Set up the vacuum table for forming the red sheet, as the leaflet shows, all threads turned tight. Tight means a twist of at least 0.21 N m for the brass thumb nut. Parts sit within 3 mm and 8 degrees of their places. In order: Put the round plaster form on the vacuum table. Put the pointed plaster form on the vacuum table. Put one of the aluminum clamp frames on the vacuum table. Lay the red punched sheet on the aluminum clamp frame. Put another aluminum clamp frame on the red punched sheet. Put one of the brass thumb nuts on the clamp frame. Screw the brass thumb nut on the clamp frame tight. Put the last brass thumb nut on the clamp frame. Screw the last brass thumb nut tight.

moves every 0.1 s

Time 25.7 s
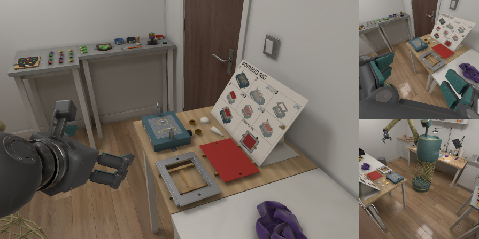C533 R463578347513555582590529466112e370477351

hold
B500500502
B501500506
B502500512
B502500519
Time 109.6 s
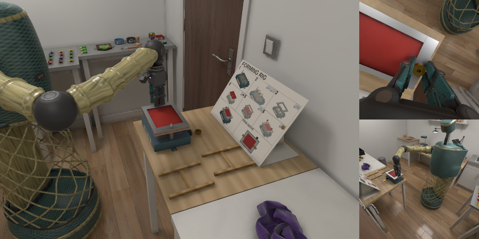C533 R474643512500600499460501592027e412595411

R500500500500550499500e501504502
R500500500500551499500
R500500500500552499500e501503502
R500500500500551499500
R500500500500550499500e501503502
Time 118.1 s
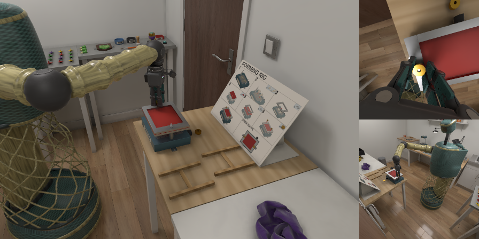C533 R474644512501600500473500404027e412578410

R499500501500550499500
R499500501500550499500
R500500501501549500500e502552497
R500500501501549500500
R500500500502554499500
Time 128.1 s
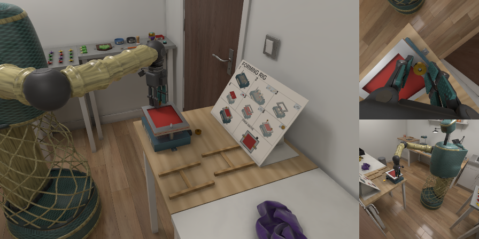C533 R474644512501600500553500585039e412578411

R500500500499450501500
R500500500500451501500
R500500500500450500500
R500500500499450500500
R500500500499451500500
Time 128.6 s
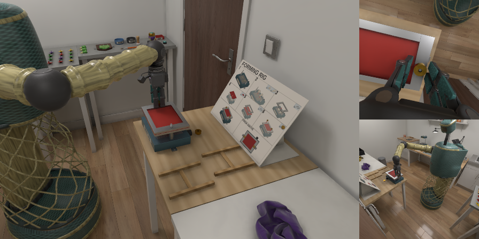C533 R474644512501600500461501592039e412578411

R500500501500452501500
R499500500500468501500
R500500500500487500500
hold
hold
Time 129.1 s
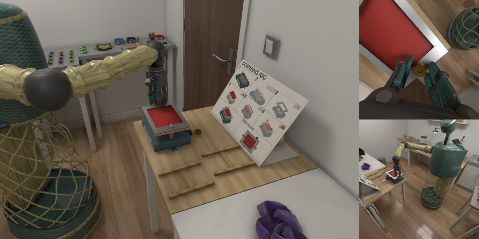C533 R474644512501600500423501563039e412578411

R499500500500522500476
R499500500500542500500
R500499501500549499500e500496501
R501499500500550499500
R502499499500550499500
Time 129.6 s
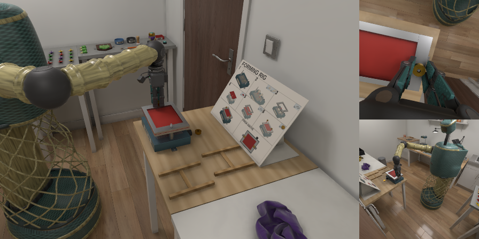C533 R474644512501600500481500598026e412577411

R501499499500550500500
R501498499500550499500e499496499
R501498499500550499500
R501498499500550499500
R500498499500549499500e499497499
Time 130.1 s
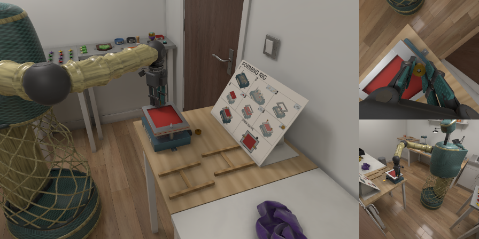C533 R474644512500600500569500572025e412574412

R500499499500549499500
R500499499501550499500
R500499499500550498500
R500499499500550498500
R500499499500550499500e499494500
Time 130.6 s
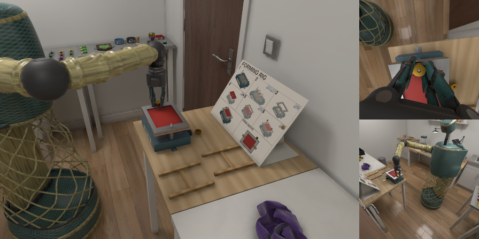C533 R474644512500600500599500486025e411571412

R500499499500550499500
R500499499500550499500
R500499499500549499500e499493501
R500499499500550499500
R500499499500550499500
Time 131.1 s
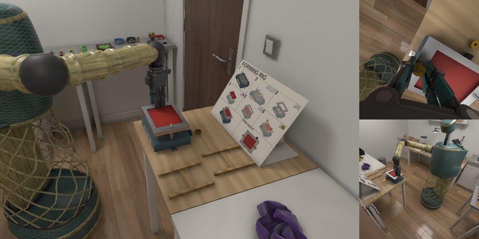C533 R474644512500600500554500416025e411567413

R500499499500550499500e499492501
R500499499500549499500
R500499499500549499500
R500499499500550499500e499492502
R500499499500550499500
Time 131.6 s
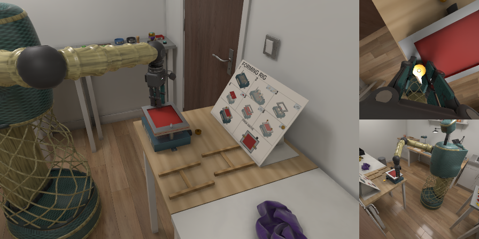C533 R474644512501600500455500411025e411563414

R500499499500549499500
R500499499500550499500
R500499499500551499500e499490503
R500499499500552499500
R500499499500552499500
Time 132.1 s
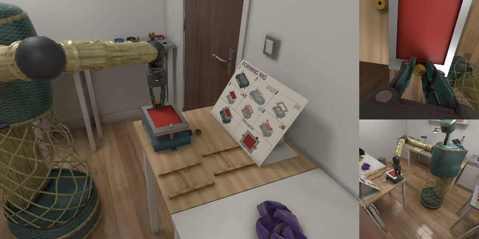C533 R474645513500600500401500487025e410558416

R500499499500532499514
R500499499499491499500e500503498
R500498499499460500500
R500500500500450500500
R500500501500449500500
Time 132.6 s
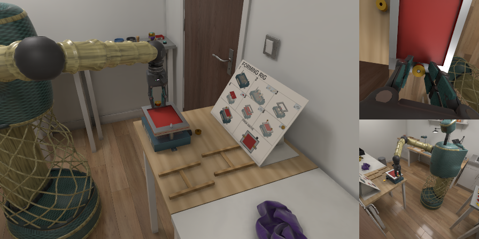C533 R474644512501600500406501467039e410559415

R500500501499449501500e502512498
R500500501499449501500
R500500501500448500500
R500500500500449500500
R500500500500449500500e501511497
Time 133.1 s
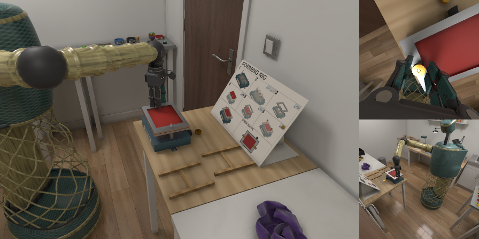C533 R474644512501600500476500403039e411564413

R500500501500449501500
R500500500499449501500
R500499500499449500500
R499499501500449500500e500509497
R499500500500449501500
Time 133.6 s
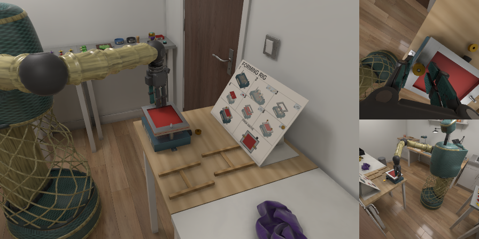C533 R474644512501600500567499426039e411568412

R500501500500449501500
R500500501500449500500
R500500501499449500500e501508499
R500500500499449500500
R500500500500448501500
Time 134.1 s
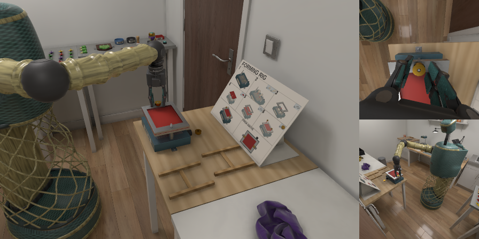C533 R474644512501600500599499514039e412572412

R500500500500449501500
R500500500499450500500e501507500
R500500501499449500500
R500500501500449501500
R500499500500449501500
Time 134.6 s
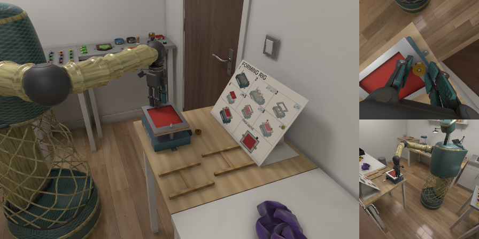C533 R474644512500600500543500590039e412575411

R499499500499455500500e500505499
R499500500500475500500
hold
hold
hold
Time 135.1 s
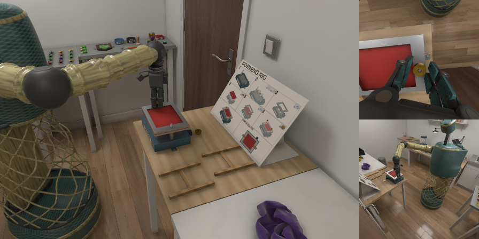C533 R474644512500600500503500600039e412577411

R500499501499521500476
R500500501500542499500
R500500501500549499500
R500500500500550500500e500496501
R500500500500550500500
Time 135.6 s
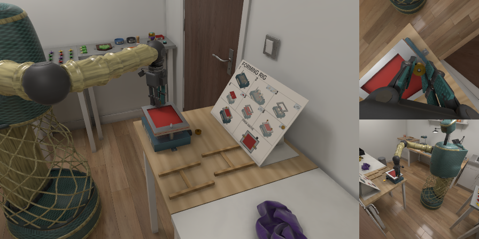C533 R474644512500600499566500575025e412574412

R500500500500551500500
R500500500500550500500e500496501
R500500500500550500500
R500500500500550499500
R500500500500550499500e500496501
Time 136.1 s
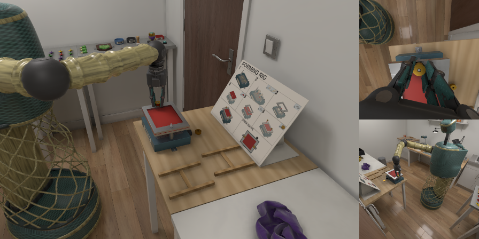C533 R474644512499600500599501490025e412571412

R500500500500551499500
R500500500500551499500
R500500500500540499500
R500500500500520500500
hold
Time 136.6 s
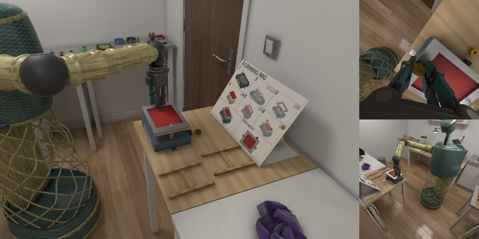C533 R474644512499600500565501424025e411568413

hold
R500500500500510500500
R500500500500520500500e500500500
R500500500500523500500
R500500500500523500500
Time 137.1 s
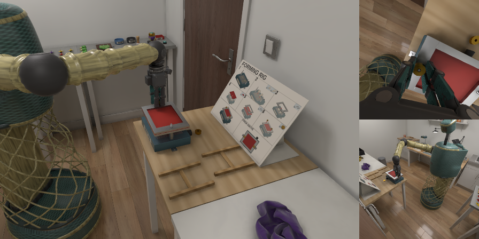C533 R474644512499600501544501410025e411568413

R500500500500523500500
R500500500500524500500
R500500500500524499500
R500500500500523499500e500498501
R500500500500523500500
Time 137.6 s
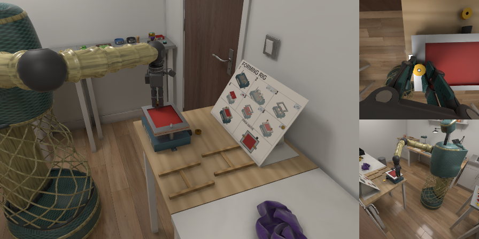C533 R474644512500600501505501400025e411565413

R500500500500524500500
R500500500500524500500
R500500500500522500500
R500500500499517500500
R500500500499512500500
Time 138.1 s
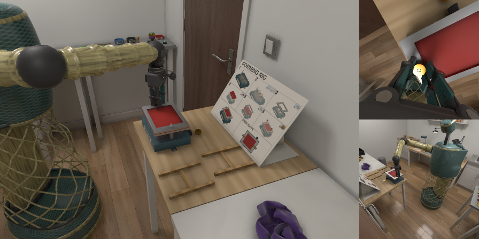C533 R474644512500600501462501407025e411563414

R500500500500510500500
R500500500500509500500
R500500500500509500500e500502499
R500500500500498500500
hold
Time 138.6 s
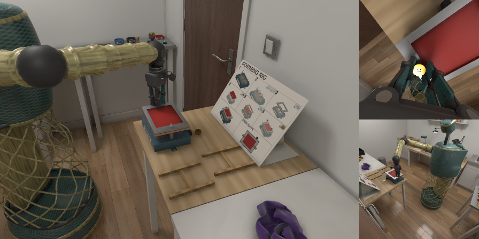C533 R474644512500600501453501412025e411563414

hold
hold
hold
R500500500500500500519
hold
hold
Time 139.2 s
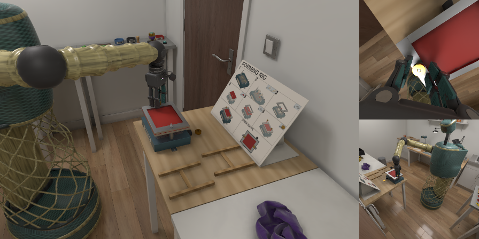C533 R474644512500600501455501411044e411563414

hold
hold
hold
R500490500500499500500
R502480499500498500500
R510471496500492500500
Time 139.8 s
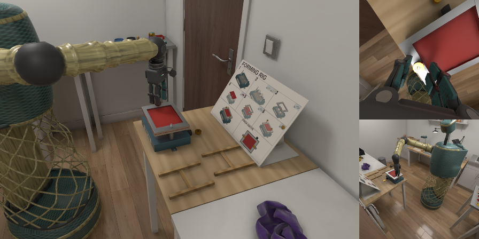C533 R475640512500600501456501410044e410561413

R519470491500484500500
R532479484499476500500
R542491479499470500503
R547504478500467500500
R546514478500467500504
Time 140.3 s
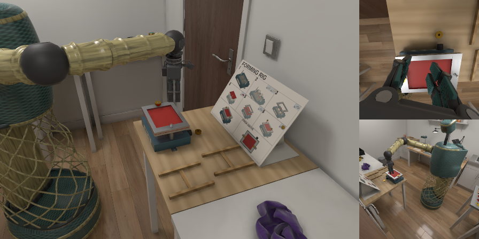C533 R496632502499600501508501400048e412562416

R543523478499471499500
R541529479499477499500
R537535482499486499500
R533539484
R526541488
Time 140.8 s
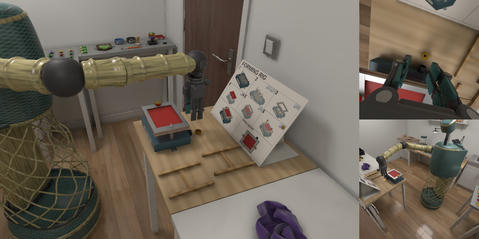C533 R516650492499600500536500407048e418575424

R518540491
R509533496
R504523498500500499503
R501512499
R500503500
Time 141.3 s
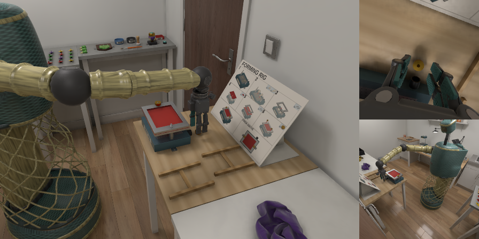C533 R520663490500600500536500407051e420584427

hold
hold
hold
hold
R500507501500501500500
R500513502
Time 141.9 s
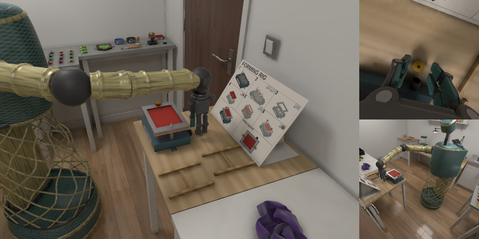C533 R520664490500600500536500407051e420584428

R500514501
R500510501
R500505501
hold
hold
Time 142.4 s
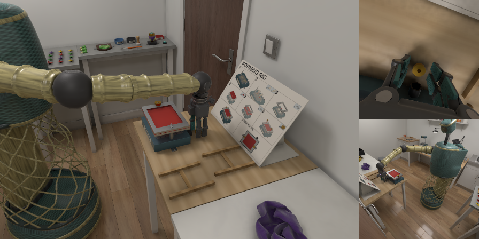C533 R520669490500600500536500407051e421587428

R499500500500500500491
hold
hold
hold
R500499501500500500460
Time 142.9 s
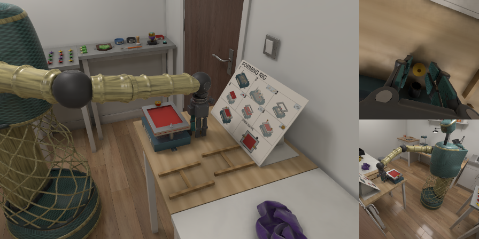C533 R520669490500600500536500407039e421587428

R500499501500500500460
R500500500500500500470
R500500500
hold
hold
R500490500
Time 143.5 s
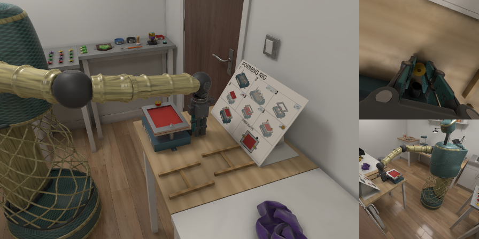C533 R520668490500600500536500407025e421587428

R499479500500497500500e498493496
R498469499500485500500
R496466497500474500500
R495467496500468500500
R493471495500465501500
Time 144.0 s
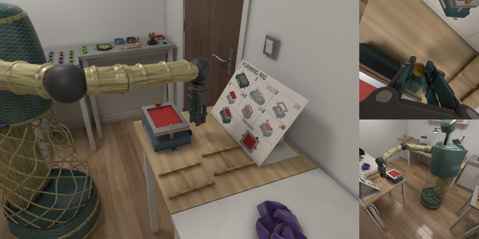C533 R519653489501600500565499424025e419580424

R492475493500464501500
R491477492500464500500
R490479491500464500500
R488481490499464501500
R487484489499463501500
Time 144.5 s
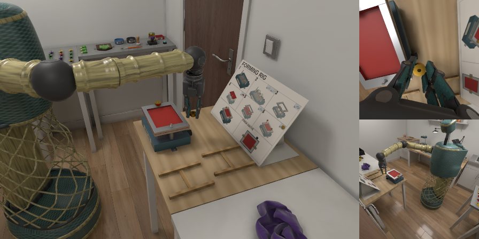C533 R512640484501600500600499491025e415574417

R485486488500463501500
R484487486500464501500
R483489485500464501500e487500479
R481492484500465501500e486504477
R479496482500465501500e484501476
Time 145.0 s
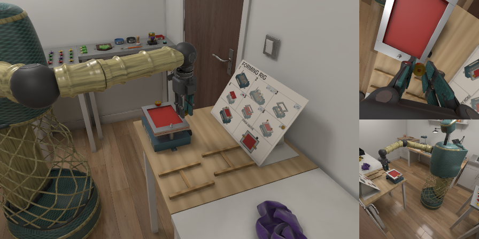C533 R503635475501600500582499557025e408573405

R477499480500466501500e483502475
R477504480500470501500e482504475
R483509484500480501500
R489512490500491501500
R495508497500497500500
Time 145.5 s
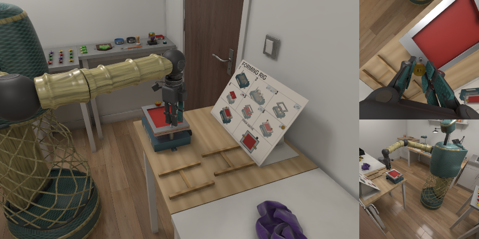C533 R494639467500600500555500583025e400575394

hold
hold
hold
hold
R498500501
R496500503
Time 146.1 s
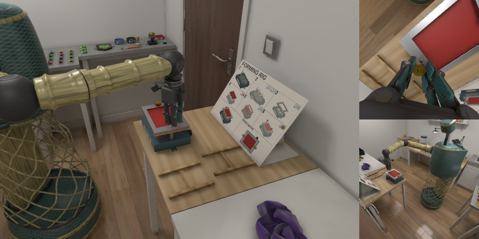C533 R493639467500600500555500584025e399575393

R496500503
R496500503
R496500503
R496501503
R497502503
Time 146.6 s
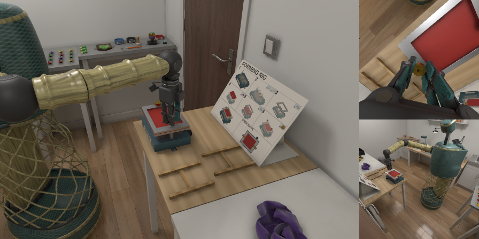C533 R491639469500600500555500584025e399575393

R499503502
R500504501
R500505500
R499505500
R500505500
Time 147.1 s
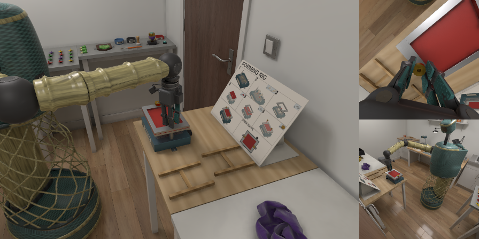C533 R491642469500600500555500584025e399576393

R500504501
R500504501
R500505500499500500500
R500505501
R500499500500500500500
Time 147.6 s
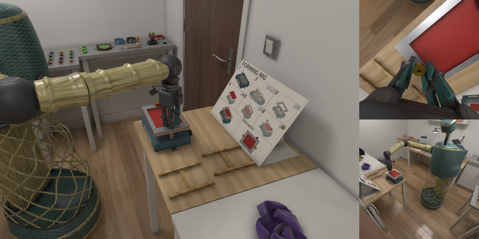C533 R491643469500600500555500583025e399577393

hold
hold
hold
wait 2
R500499501500521500500
R500500501500543500500
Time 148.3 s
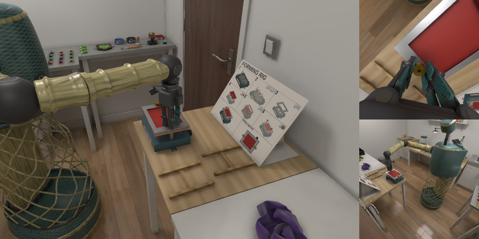C533 R491643469500600500565500576025e399576393

R500500500500551500500
R500500500500551500500e500499500
R500500500500552499500
R500499500500551499500
R500499500500551499500
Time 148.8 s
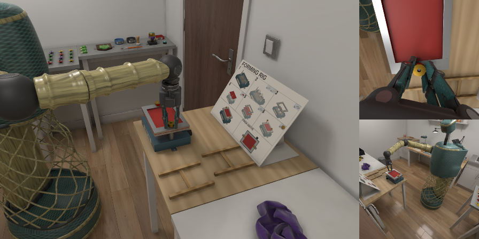C533 R491644469500600500600500498025e399574393

R500499500500552499500
R500499500500551499500e500496501
R500499500500552499500
R500500500500552499500
R500500500499551499500
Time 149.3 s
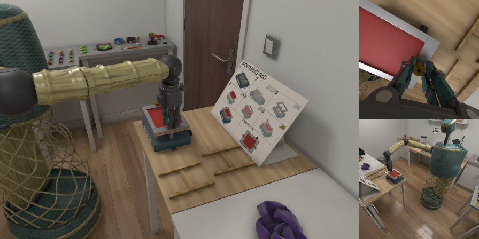C533 R491644469500600500553500415025e399571394

R500500500499551499500e500496501
R500500500500551499500
R500499500500551499500
R500499500500552500500
R500499500500552500500
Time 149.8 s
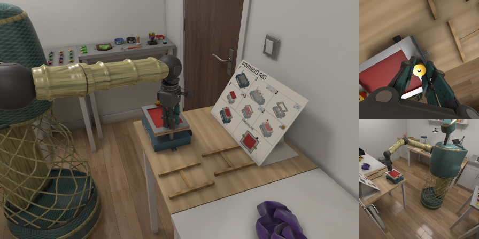C533 R491644469500600500451500413025e399567395

R500499500500552499500e500495501
R500499500500551499500
R500499500500551499500
R500499500500552499500
R500499500500551499500
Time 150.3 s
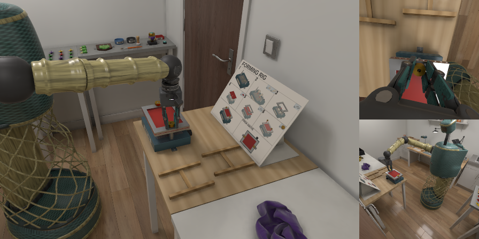C533 R491644469500600500400500493025e399563396

R500499499500551499500e500493502
R500500499499545499514
R500500499499509500500
R500499500500470500500
R500500501500453500500e500515495
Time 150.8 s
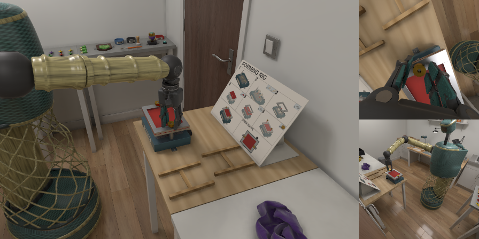C533 R491644469500600500404500527039e399561396

R500500501500450500500e500519494
R500500500500450500500
R500500500500451500500
R500499501500450500500
R500500501500450500500e500507498
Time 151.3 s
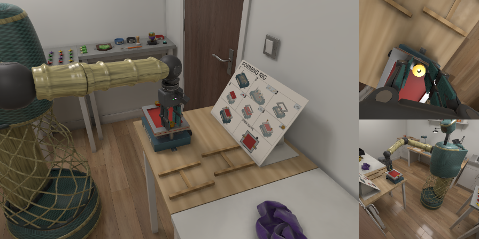C533 R491643469500600500422500437039e399567395

R500500500500451500500
R499500500500451500500e500507498
R500499501500451500500
R500500501499451500500
R500500501499451500500e501508499
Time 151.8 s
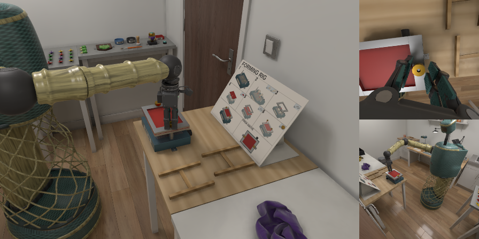C533 R491644469501600500496500400039e399571394

R499500501500450501500
R500500500500450501500
R500500500500450500500
R500500501500451500500
R500499501500451501500e501506500
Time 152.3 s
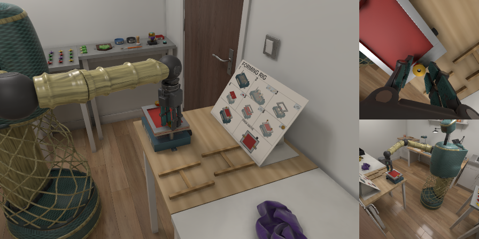C533 R491644469500600500585500447039e399574393

R500500500500451501500
R500501500500451500500
R500499500500451500500
R499499501499451500500e501506500
R500499501500450500500
